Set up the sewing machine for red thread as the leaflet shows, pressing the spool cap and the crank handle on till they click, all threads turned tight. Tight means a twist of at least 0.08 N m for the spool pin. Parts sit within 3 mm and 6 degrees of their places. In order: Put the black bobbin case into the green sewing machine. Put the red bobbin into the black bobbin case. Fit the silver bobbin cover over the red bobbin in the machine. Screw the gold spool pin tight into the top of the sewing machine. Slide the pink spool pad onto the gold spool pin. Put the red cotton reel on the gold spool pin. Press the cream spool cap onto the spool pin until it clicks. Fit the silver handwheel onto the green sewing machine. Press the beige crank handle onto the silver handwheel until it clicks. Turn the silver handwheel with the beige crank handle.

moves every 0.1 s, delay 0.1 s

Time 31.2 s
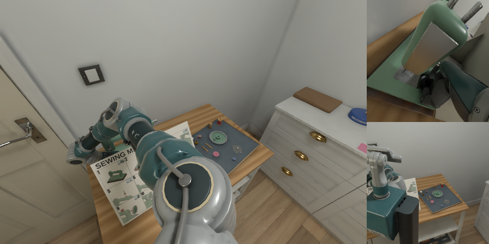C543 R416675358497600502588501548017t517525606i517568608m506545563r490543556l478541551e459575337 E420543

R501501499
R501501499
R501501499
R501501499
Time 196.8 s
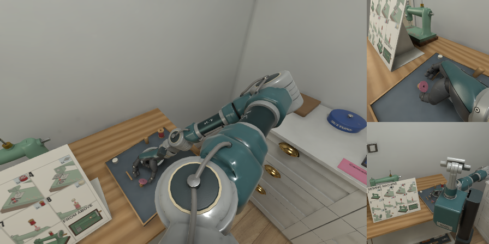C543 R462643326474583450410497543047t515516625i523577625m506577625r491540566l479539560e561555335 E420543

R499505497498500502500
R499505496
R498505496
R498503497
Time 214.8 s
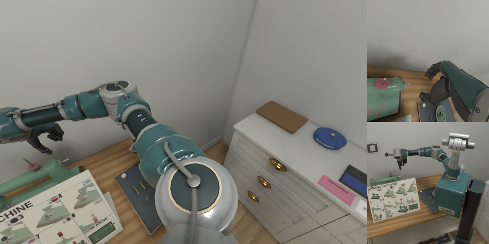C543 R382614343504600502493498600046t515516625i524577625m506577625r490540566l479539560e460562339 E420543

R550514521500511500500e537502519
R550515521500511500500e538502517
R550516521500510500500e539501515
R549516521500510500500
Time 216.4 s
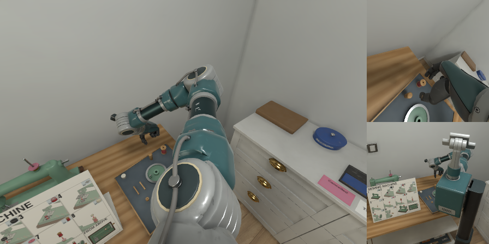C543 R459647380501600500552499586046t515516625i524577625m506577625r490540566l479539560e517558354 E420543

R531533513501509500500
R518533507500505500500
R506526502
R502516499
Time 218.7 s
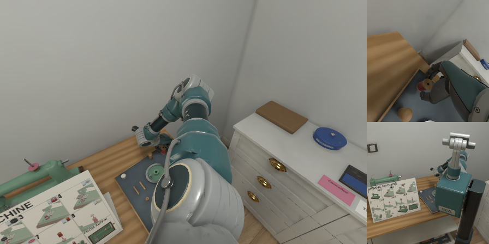C543 R472676386500600500563500578038t515520625i524573625m506573625r490540566l479539560e511566354 E420543

Rt500505500i500495500m500495500
Rt500506500i500495500m500495500
Rt500506500i500495500m500495500
Rt500506500i500495500m500495500
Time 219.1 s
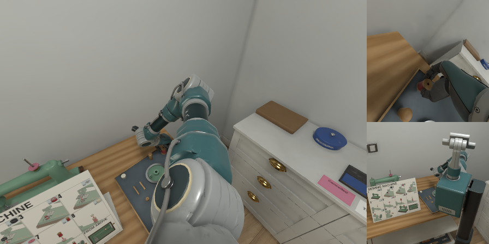C543 R472676386500600500563500578026t515526625i524567626m506567625r490540566l479539560e511566354 E420543

Rt500500499i500495500m500499500
Rt500503499i500499500m500498499
Rt500510497i500497499m500495498r500500499l500500499
Rt501517496i499495498m500493497r500500497l500500497
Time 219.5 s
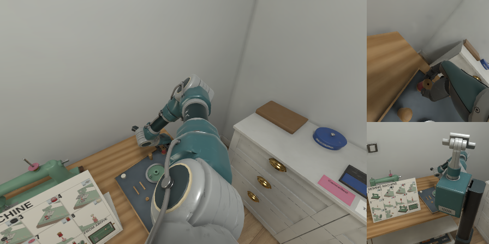C543 R472675386500600500563500578023t515527625i524563626m506566626r490540566l479539560e511566354 E420543

Rt502521494i499492497m499491496
Rt502519494m499490496r500500497l501500497
Rr500500497l501501498
Rl501501498
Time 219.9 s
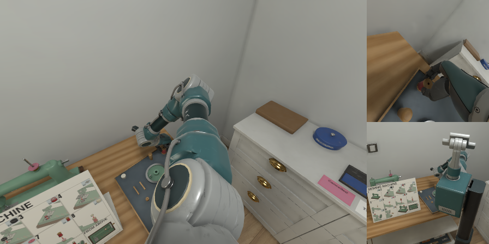C543 R472676386500600500563500578019t515530624i524563625m506566625r490540563l479539557e511566354 E420543

Ri498492498r500500497l500500498
hold
Rt501517495r500501497l500500498
R500494499
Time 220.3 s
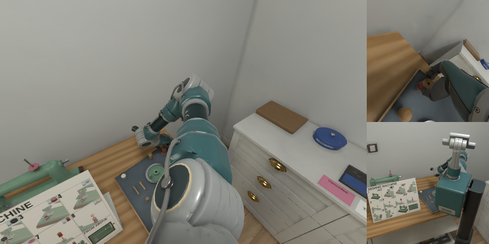C543 R472676386500600500563500578019t516530624i524563625m506566625r490540560l479540554e511566354 E420543

R500484499
R494473496500498500500r500501498l500501498
R485465491500495500500
R475462486500492500500
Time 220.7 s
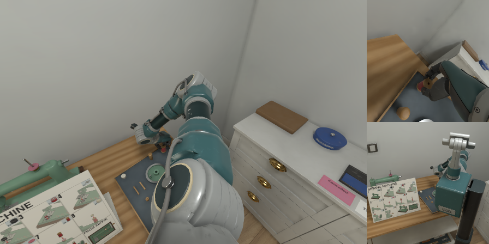C543 R472671386500600500563500578019t516530624i524563625m506565625r490541558l479540553e513563354 E420543

R467463483500491500500r499501499l500501499
R463465482500490500500
R461467481500490500500
R461469480500490500500
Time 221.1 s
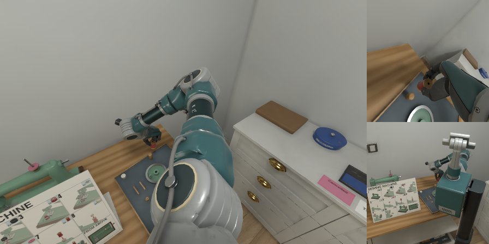C543 R460656381500600500553500584019t516530624i524563625m506565625r490542556l478542551e514560354 E420543

R460469480500490500500
R460470480500490500500t500517495r500501500e481502501
R460471480500491500500e478500501
R459471479500491500500
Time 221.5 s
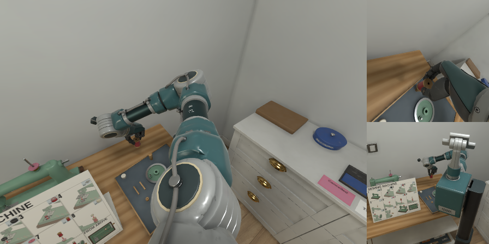C543 R443642373500600500540499592019t516530624i524563625m506565625r490542556l478542551e508562354 E420543

R459472479500491500500
R459473479500491500500
R459473479500491500500
R458473479500491500500
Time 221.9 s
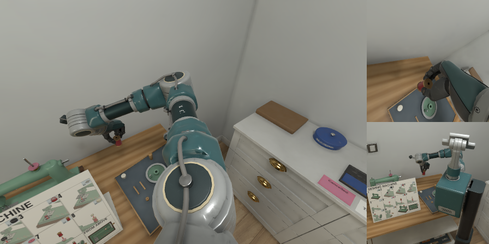C543 R426630364500600500528500596019t515530624i524563625m506565625r490543556l478542550e497562353 E420543

R458475479500491500500
R457475478500491501500
R458476478501491501500e464495489
R457476478501491500500e464494487
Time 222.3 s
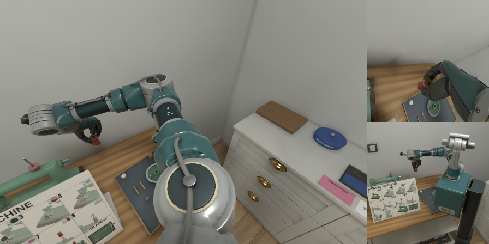C543 R405618354501600500513500599019t515530624i524563625m506565625r490543556l478542550e482563350 E420543

R457477478500490500500e464494485
R456479478500490500500e465494483
R456479478500490501500e465494481
R456480477500489501500e465493479
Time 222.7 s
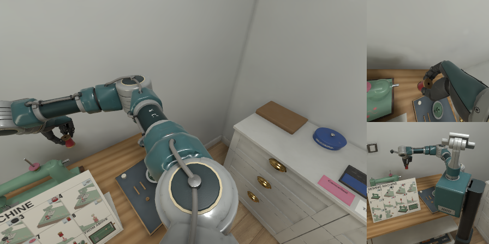C543 R387609346501600500499500600019t515530624i524563625m506565625r490543556l478542550e467560344 E420543

R455481477500488501500e466491477
R455485477501488500500
R454488477501487500500
R461498480500488501500
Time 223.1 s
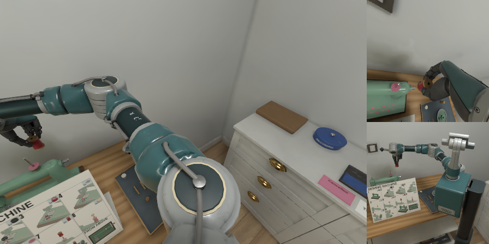C543 R370602337501600500484500599019t515530624i524563625m506565625r490543556l478542550e452556334 E420543

R475511487500492501500
R489518493500496501500
R498515497
R501509499
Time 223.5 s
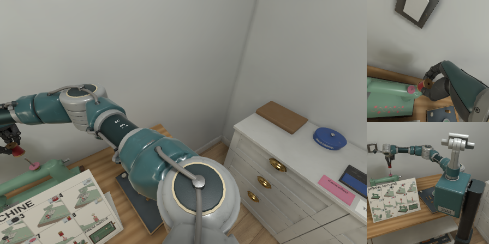C543 R355604331501600501470500595019t515530624i524563625m506565625r490543556l478542550e445558326 E420543

hold
hold
hold
hold
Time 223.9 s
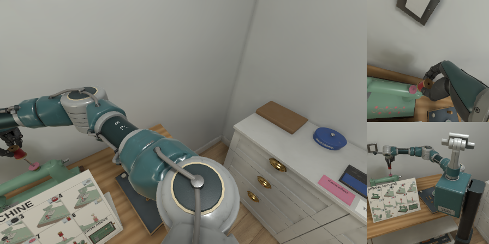C543 R355607331501600500470500595019t515530624i524563625m506565625r490543556l478542550e444559326 E420543

hold
R502500499501500500500
R502503498502500500500
R501505498
R501505498502500501500t500517495i499491497
R501505498
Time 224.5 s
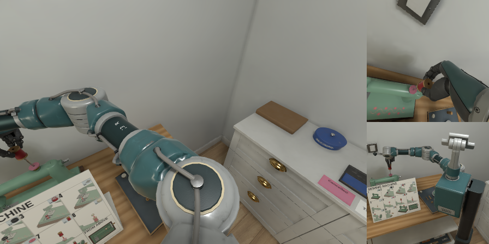C543 R355608330500600502470498595019t515530624i524563625m506565625r490543556l478542550e444560326 E420543

R502505498501500500500
R501505499
R501505499
R501505499
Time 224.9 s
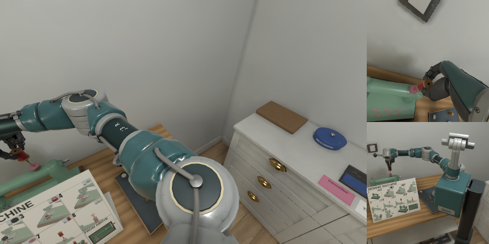C543 R355610330500600504470497595019t514530624i524562625m506566625r490543556l478542550e444561326 E420543

R502505499
R502505499
R501505498
R501505498
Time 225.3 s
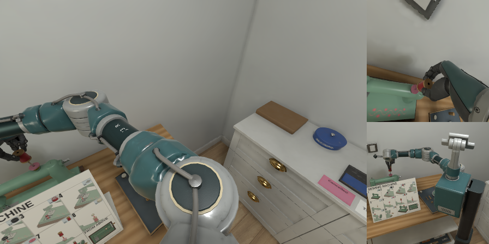C543 R355613330500600504470496595019t514530624i524562625m506566625r490543556l478542550e444562326 E420543

R501505498
R501504499
R501504499e498500498
R501505499e498500498
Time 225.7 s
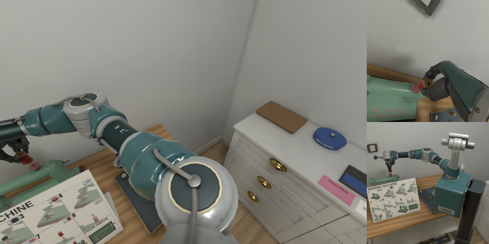C543 R355615330500600504470497595019t514530624i524562625m506566625r490543556l478542550e444563325 E420543

R501504498
R501505498
R501505499
R501505499t502517495
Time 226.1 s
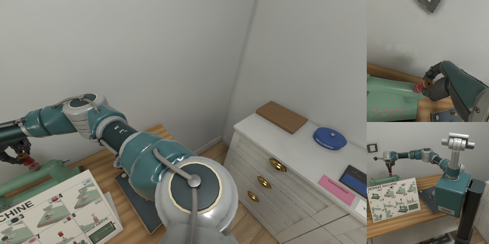C543 R355618330500600504470497595019t514530624i524562625m506566625r490543556l478542550e444564325 E420543

R502505499
R502505498
R501505499
R501505499
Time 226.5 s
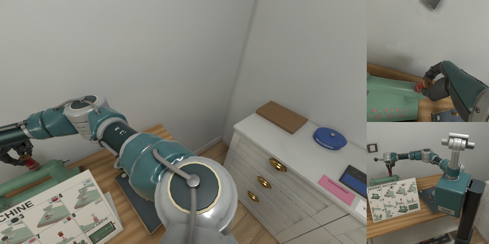C543 R355620330500600504470496595019t515530624i524562625m506565625r490543556l478542550e444565325 E420543

R501505499
R501504498
R501504498
R501503499
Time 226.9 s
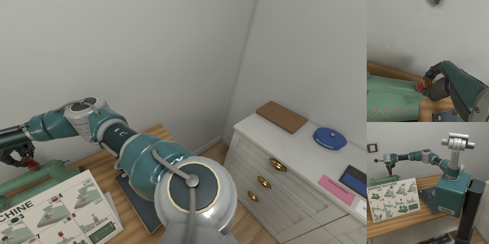C543 R355623330500600504470497595019t515530624i524562625m506565625r490543556l478542550e444566325 E420543

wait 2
R501502499t501512497i498494498m500493498
Rt500504499i500498499m500498499
Rt500499500i500501500m500501500
Rt500499500i500501500m500502500
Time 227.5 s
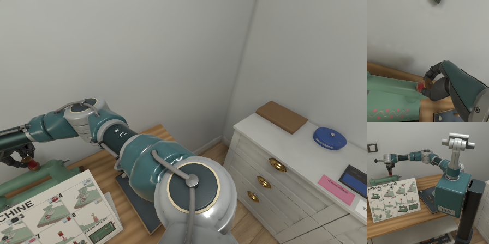C543 R354623331500600504470496595020t514529625i524562625m506566625r490543556l478542550e444567325 E420543

Rt500498500i500502500m500502500
Rt500498500i500503500m500502500
Rt500494500i500507500m500506500r500499502l500499501
Rt500491500i500511501m500509500r500498504l500499503
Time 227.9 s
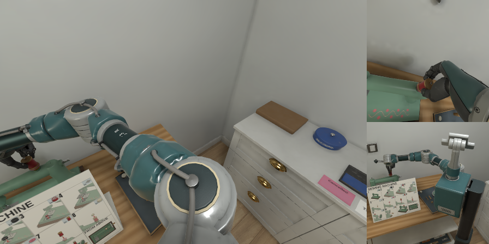C543 R355624330500600504470497595024t514527625i524564625m506568625r490543556l478542550e444567324 E420543

Rm500506500r500499503l501498506
Rt501495500i500505500r500499506l500499504
Rl500500502
Rr500500504l500500502
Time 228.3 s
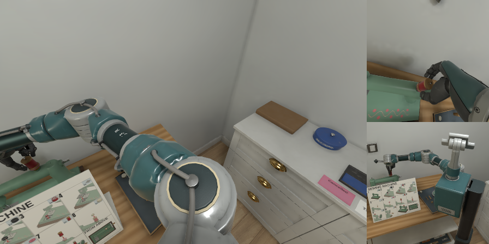C543 R355624331500600504470496595042t514519625i524575626m506576625r490541559l478540555e444567325 E420543

Ri500501500r500500502
Rr500500502
Rl501500502
hold
Rr500499501
R501496498l500499501
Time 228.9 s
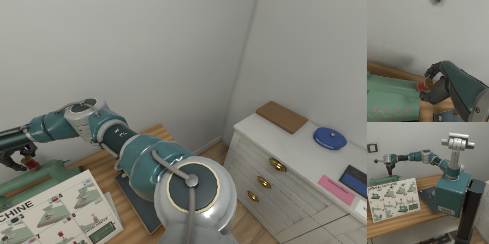C543 R355624331500600504470497595043t515517625i524576625m506576625r490541565l479540559e444567325 E420543

R501487498
R502478499501499501500
R505474500501497502500
R508478502502493504500
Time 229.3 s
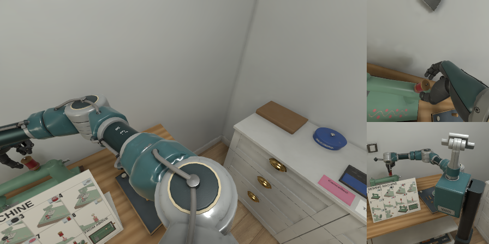C543 R355618330499600504468495595044t515517625i524576625m506576625r490540566l478539559e445565325 E420543

R512492504503489507500e523497523
R515506505504486509500e531503527
R517514505504485510500e535507527
R518515505504484510500e536508525
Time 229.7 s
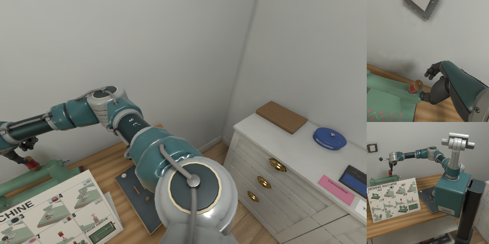C543 R359616333487599508454487588044t515517625i524576625m506576625r490540566l478539559e454563335 E420543

R521515504504484509500e537506523
R524516503504484509500
R527516503504483509500
R530516503503483508500
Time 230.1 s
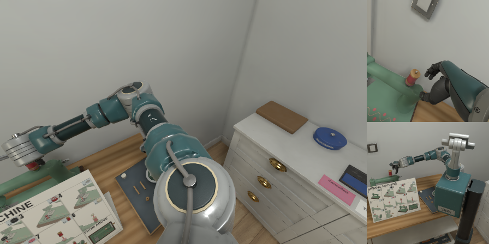C543 R367623335472595510437474573044t515517625i524576625m506576625r490540566l478539559e470566345 E420543

R532517503503483506500
R534518503503482505500
R535518504504482504500
R537518504504482503500
